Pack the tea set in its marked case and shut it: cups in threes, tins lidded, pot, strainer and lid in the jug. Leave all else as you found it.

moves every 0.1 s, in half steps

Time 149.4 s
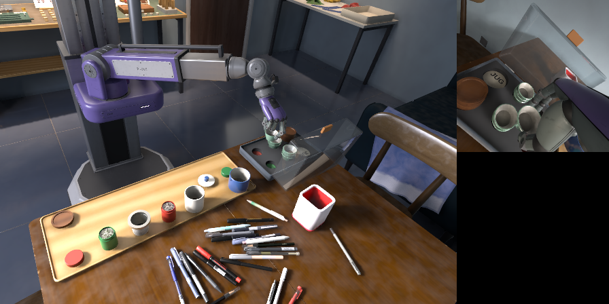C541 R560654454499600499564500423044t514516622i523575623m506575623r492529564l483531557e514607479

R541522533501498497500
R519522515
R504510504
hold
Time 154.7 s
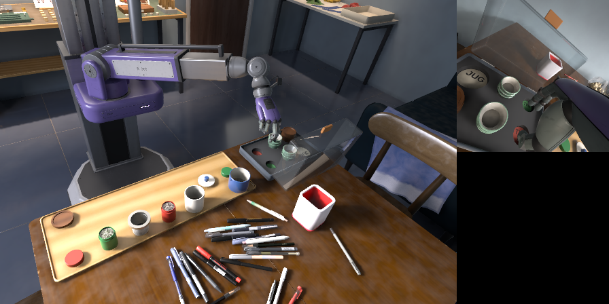C541 R552653447501600500538500407047t515517622i524579623m506579623r492531578l482532570e514607479

R434498443501554502500t500499500i501500500m501500500r499500500l500501501
R438500446499556503500i500501500m500501500r500500501
R439500448498556501500r500500501
R438498446498556501500m500501500
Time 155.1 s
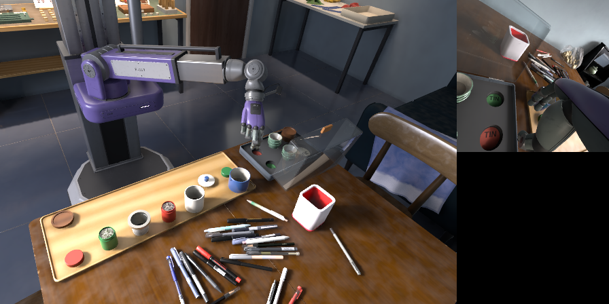C541 R540653437501600500503500400047t515517622i524579623m506578623r491531578l482532570e512607472

R434498443501556502500
R430500439501554502500
R433506442499550503500
R439518448499542503500
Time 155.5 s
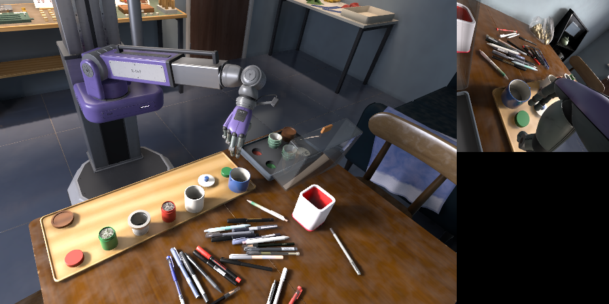C541 R525653423501600500460500409048t515516622i524579623m506579623r491531579l482533570e510607461

R454532460500530500500
R476546478500516500500
R492550493
R497544499499502503500
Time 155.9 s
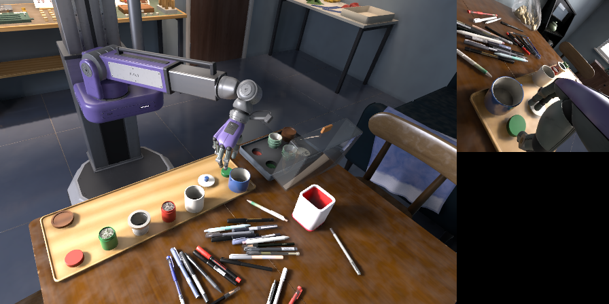C541 R519662418500600500447500415048t515516622i524579623m506579623r491531579l482533570e508615455

R498530501
hold
hold
hold
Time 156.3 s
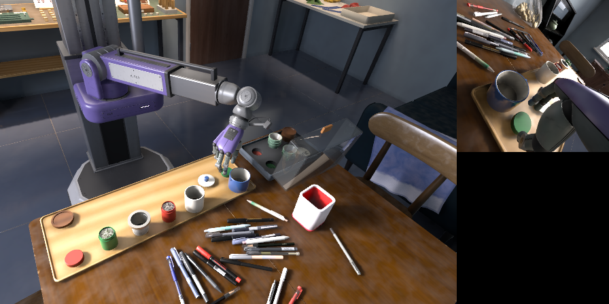C541 R519666418499600500446500416048t515516622i524579623m506579623r491531579l482533570e508619455

R497510499
R497522499
R496526502
R496524502t500502500i500499500m500499500
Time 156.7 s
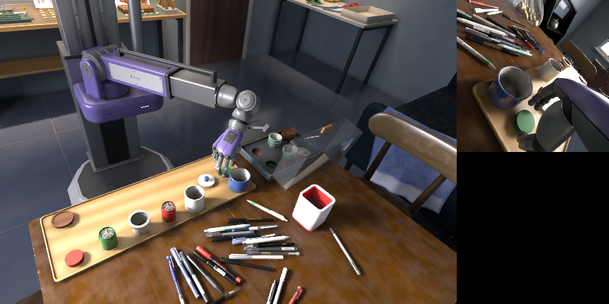C541 R518670418499600500446500416048t515516622i524579623m506579623r491531579l482533570e508622455

R497514499t500505500i500495500m500495500
Rt500508500i500492500
Rt500508500i500495500m500495500
R498498501t500503500i500495500m500495500
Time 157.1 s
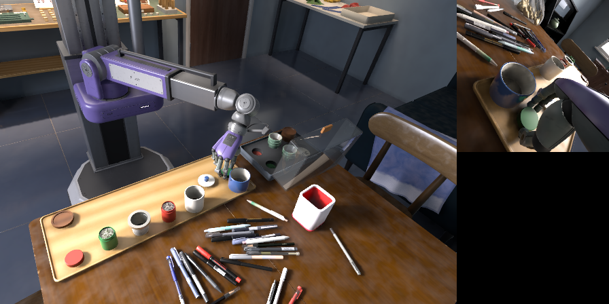C541 R518673417499600500446500416038t515521622i524574623m506575623r491531579l482533570e508624455

Rt500499500i500498500m500499500
Rt500505498i500495499m500498499r500500498l501500499
Rt501513497i499494499m500496499r500499496l501499497
R498496501t501516496i499493499m500494498l502499496
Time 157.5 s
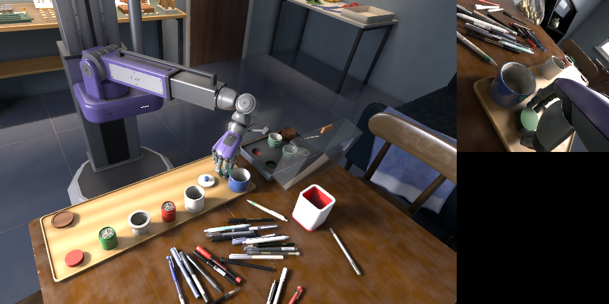C541 R518673418499600500446500416036t515522622i524572623m506573623r491531577l482532569e508624455

R497480499i499492499r500499496l502499496
R496462497t502515496i499491499m499492498r500499496l502499496
R488440490499498498500t502512497i499492499m499493498r500499496l501499496
R476426478499496498500t501510498i499493499m500495499r500499496l501499496
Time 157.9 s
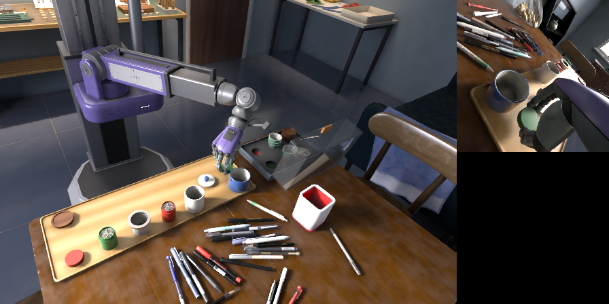C541 R518665417500600500447500415035t515523622i524572623m506573623r492530573l484531563e507618454

R453428459500494500500r500499496l500499496
R434442439500494500500t501511498m500495499r500499496
R421462425500492500500t501513497i499492499m500494499r500499496l500500498
R414480420500490500500t501515496m500493498r500499496
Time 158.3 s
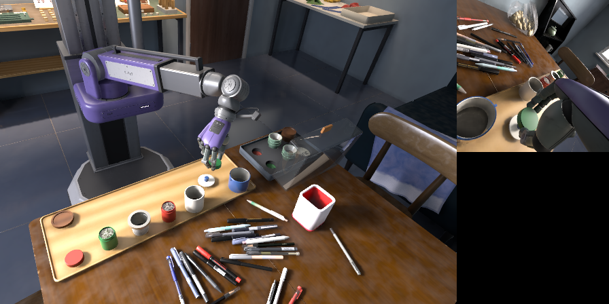C541 R505653405500600500451500413035t515522622i524572623m506573623r492528569l483530559e495607445

R409492415500490500500i499491499r500500496l500501499
R409498415498490501500l500501499
R412498416498490501500t502515496r500500497
R412498416498490501500r500500497
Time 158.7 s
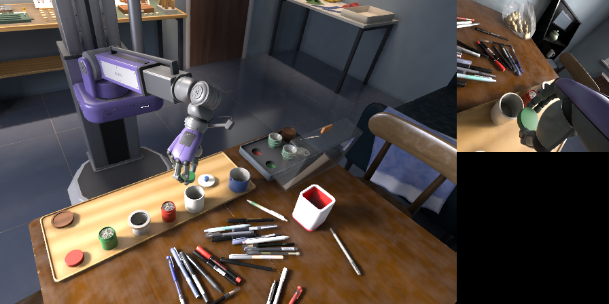C541 R486652387500600501458500409035t515522622i524571623m507572623r492528566l483531557e477607431

R409498415497490499500
R409500415497490499500
R409500415500490500500
R412498416500492500500
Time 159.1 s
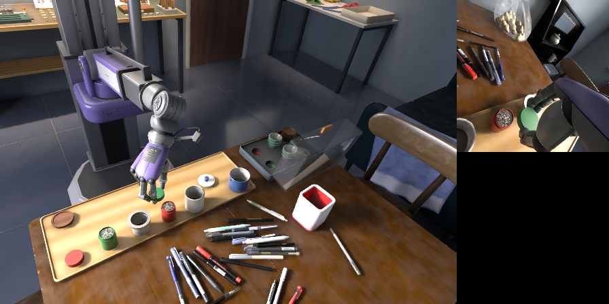C541 R467652368500600501465501406035t515522622i524571623m507572623r492528565l483531557e459607416

R412498416498492501500
R413500418498492501500
R422506427498494501500
R434512439497496499500
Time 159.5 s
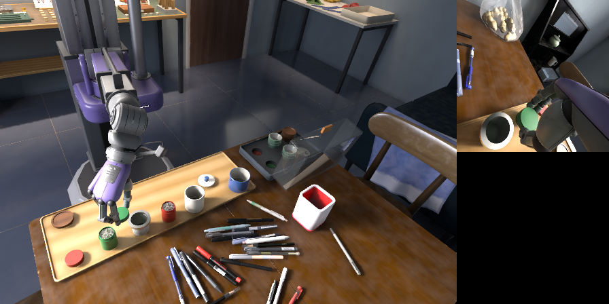C541 R449653351500600501471501404035t515522622i524571623m507572623r492528565l483531557e443607400

R457520459
R477524480
R490516494
Rt502511498i499494499m500496499r500501498l501500500
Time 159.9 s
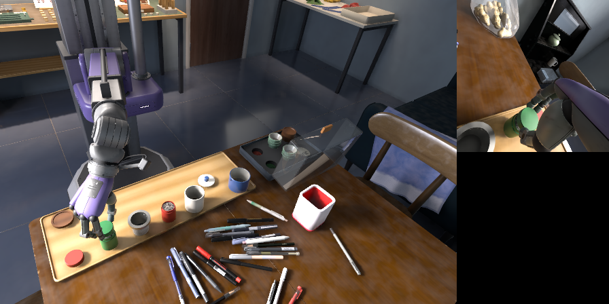C541 R443657345500600500472500404035t515522622i524571623m507572623r492528565l483531557e438611395

hold
hold
R501498502500498500500
R501500502
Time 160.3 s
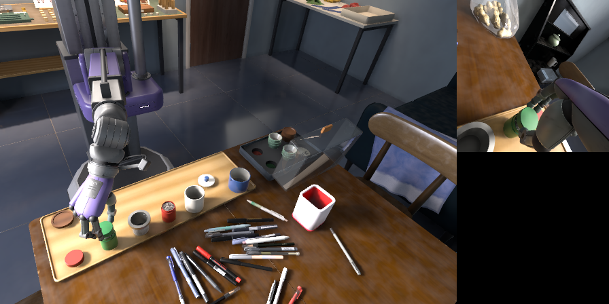C541 R443657345500600500472500404035t516522622i524572623m507572623r492529564l483531556e438611396

R499504503
R500506504
R502508504
R501508502
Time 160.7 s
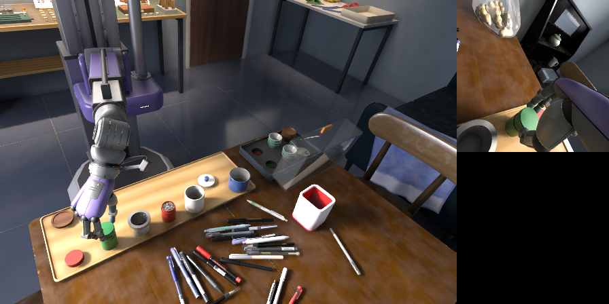C541 R443659345500600500472500404035t516522622i524572623m507572623r492529564l483531556e438612396

R498508501
R498508501
R498508501
R498510501
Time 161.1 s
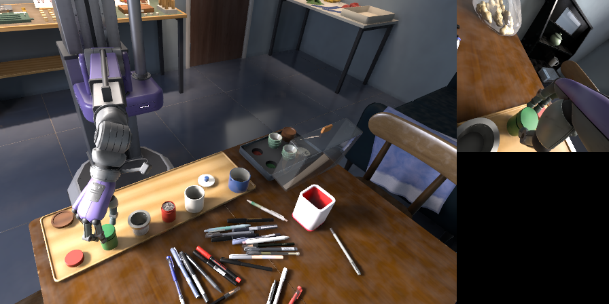C541 R443661345500600500472500404035t516522622i524572623m507572623r492529564l483531556e438614396

R498506501t500511498
hold
hold
R500502500t501519494i499490498m499492497r499501500l500500502
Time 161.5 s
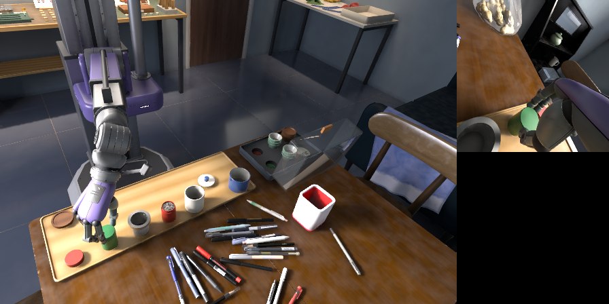C541 R443662345500600500472500404035t515522622i524572623m507572623r492529564l483531556e438615396

R500504500t503529489i498484496m499486495
R498506501t504533487i498482496m499484495r500500499
R498510501t505537484i498480495m500482494r500500498
R498514501t505540481i498478494m500480493l501500500
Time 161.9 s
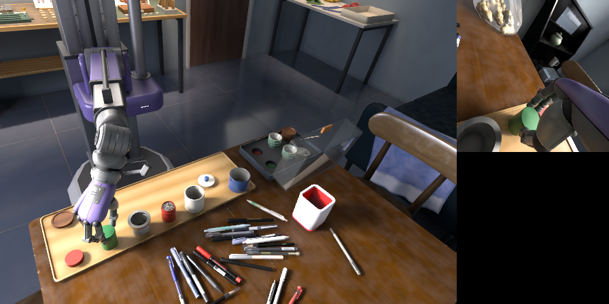C541 R443662345500600500473500404033t515523622i524571623m506572622r492529565l483531557e438616396

R498516501t505541480i497477494m500479492
R500520500m499479492
R500522500
R500522500
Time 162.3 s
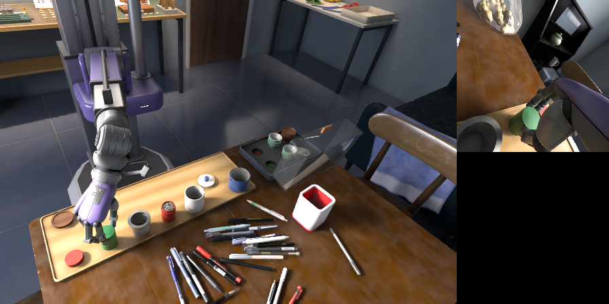C541 R443663345500600499473499404032t515524622i524570623m506572622r492529564l483531557e438616396

R498522501
hold
R499500498
hold
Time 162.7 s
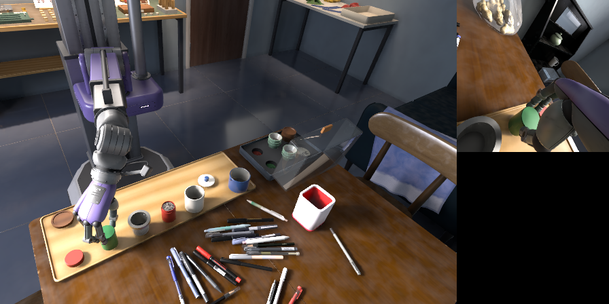C541 R443663345500600499473499404032t516524622i524570623m506572622r492529564l483531557e438616396

R500504500
R499504503500500500500
hold
hold
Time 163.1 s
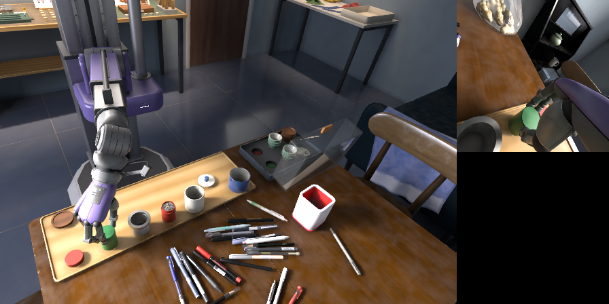C541 R443663345500600499473499404032t516524622i524570623m506572622r492529564l483531557e438616396

R498496501t504534485i497481495m500483494
R498488501t503529489i498484496m500486495
R500474500502500499500t502525491i498487497m500488496
R501458502t501517495i498491498m500491498r500500498
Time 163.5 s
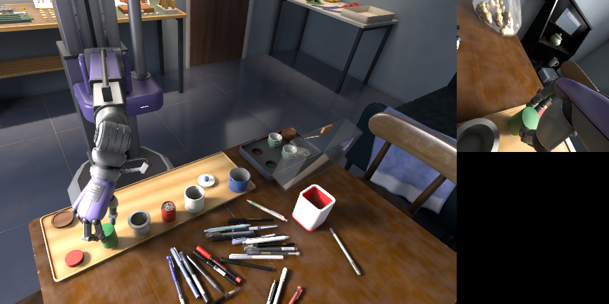C541 R443659345500600500473500404033t515523622i524571623m506572622r492529564l483531557e438614396

R505436506t501513497i498493499m500493499
R517424516500498500500t501513497
R543428532500494500500t501512497i499494499m500494498
R570442550500492500500t501514496i499493499
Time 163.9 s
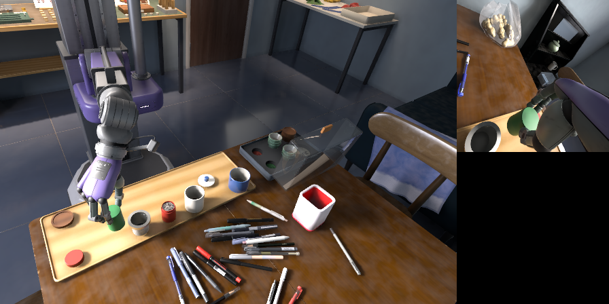C541 R450645350500600500475500403035t515522622i524571623m506572623r492529564l483531556e442602399

R587464564500492500500t501516496i499492499m499493498
R596482573500490500500t501515496
R599492574502490499500
R599496574502490499500
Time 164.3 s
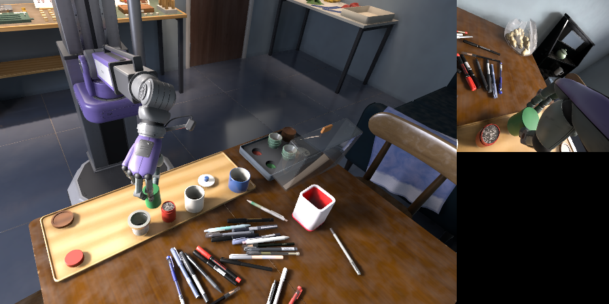C541 R471641365500600500482500402034t515523622i524571623m505572623r492529564l483531556e457598412

R599498574502488499500
R600500576502486499500
R599500574500486500500
R599498574499486498500
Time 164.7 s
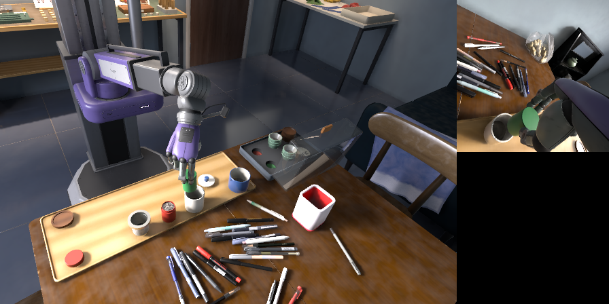C541 R490641379499600500490500400034t515523622i524571623m505572623r492529564l483531556e473598426

R599498574501486497500
R602498575502486499500
R598498572502486499500
R598498572502486499500
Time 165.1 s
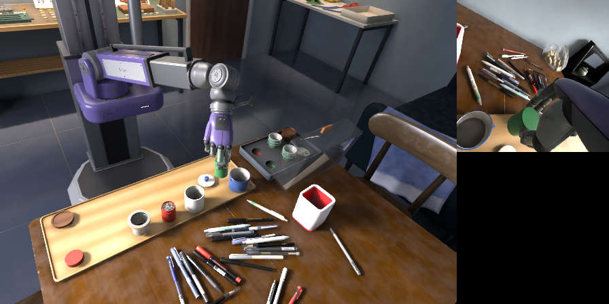C541 R515641397499600500502500400034t515523622i524571623m505572623r492529564l483531556e489598438

R599498574501488497500
R599498574501488497500
R601498573502488499500
R599500574500488500500
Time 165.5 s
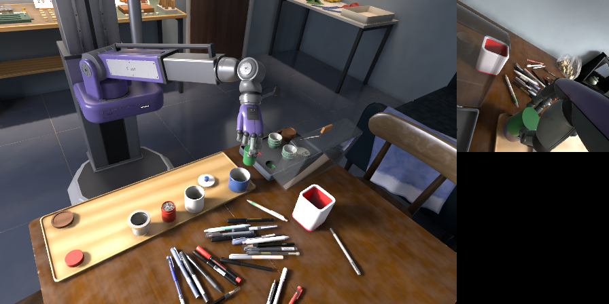C541 R537641413499600500510500401034t515523622i524571623m505572623r492529564l483531556e507597451

R596510573499488498500
R593522570501490497500
R578540558502492499500
R556552541502494499500
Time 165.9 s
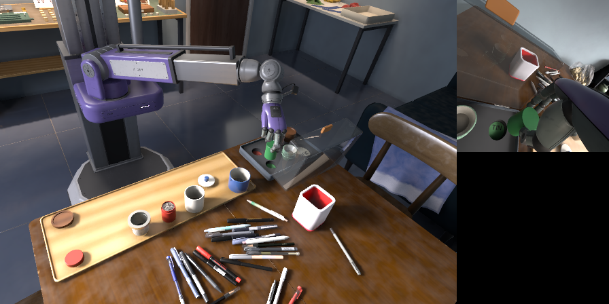C541 R555648427499600500517500401034t515523622i524571623m505572623r492529564l483531556e523601462

R529550522
R509538509501498497500
R499520503
R498504501
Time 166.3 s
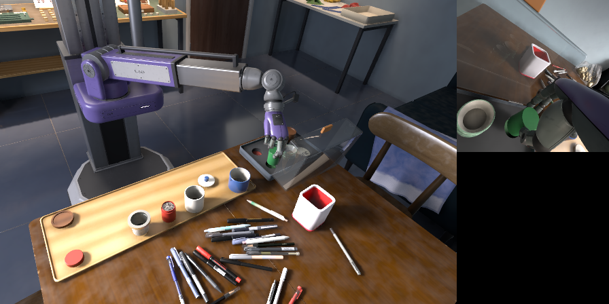C541 R558656429500600500518500402034t515523622i524571623m505572623r492529564l483531556e526609465

hold
hold
R497500499498500501500
R498504501496500504500
R502508504493500508500
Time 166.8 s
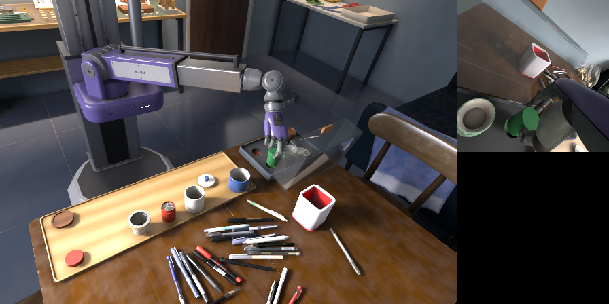C541 R558657429498600498518498402034t515523622i524571623m505572623r492529564l483531556e527610465

R502508504493500508500
R499508503
R498508501
R497508499
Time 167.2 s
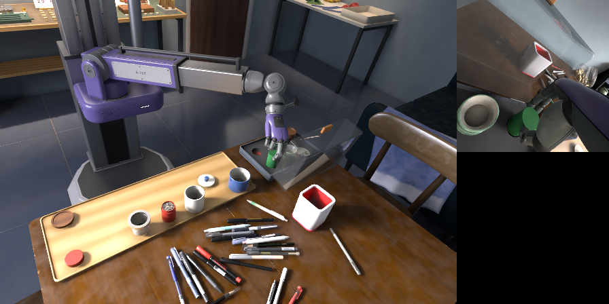C541 R559659429495600496519497402034t515523622i524571623m505572623r492529564l483531556e528612467

R497508499
R498508501
R498508501
R498510501
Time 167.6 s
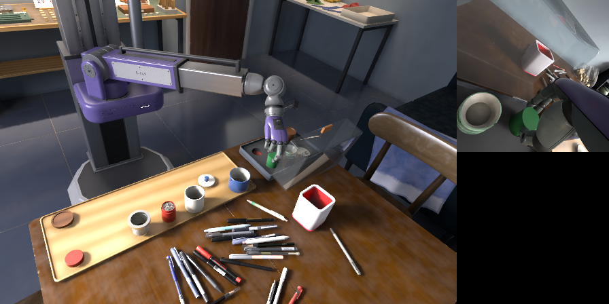C541 R559661429495600496519497402034t515523622i524571623m505572623r492529564l483531556e528614467

R497508499
hold
hold
R498500501t500513497i500493499
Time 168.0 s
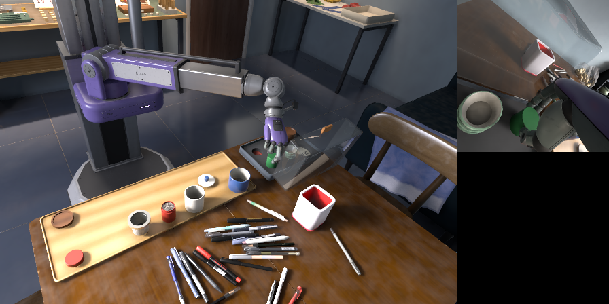C541 R559662429495600496519497402034t515523622i524571623m505572623r492529564l483531556e528615467

Rt500506499i500497500m500497499r500500499
Rt500499500i499500500m500501500r500500499
Ri499501500r499500500
Rm500501500r499500500
Rt500499500i500501500m500501500r500500499
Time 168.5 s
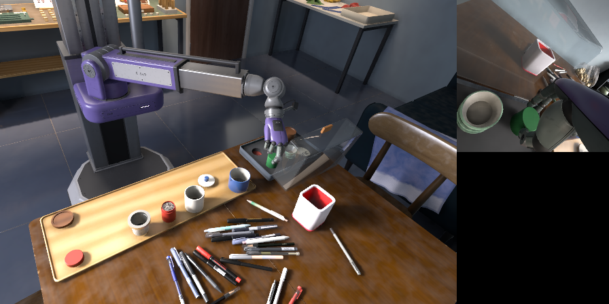C541 R559662429495600496519497402038t515521622i524573623m505574623r492529564l483531556e528616467

Rt500498500i500502500m500502500r500500499
Rt500495500i500506500m500505500r500500502l500500502
Rt500496500m500504500r500499505l500499505
Rt500498500m501502500r499501509l499501507
Ri500501500l500501510
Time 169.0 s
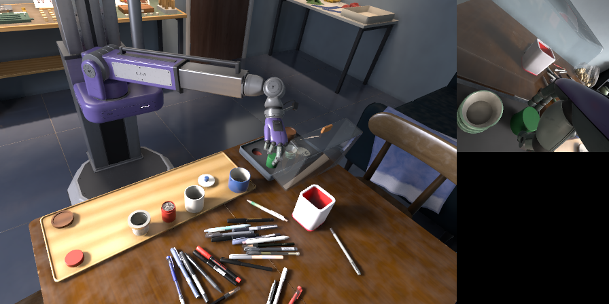C541 R559663429495600496519497402047t515517622i524578623m506578623r492529570l483530561e528616467

R496484500503500496500r499501505
R494466496509500491500t500498500i500502499m500502500r500501503l500501502
R477454489509500491500t500495500i500505499m500505500r500501503l500501502
R454452480503502496500t500494500i500506500m500506500l500501502
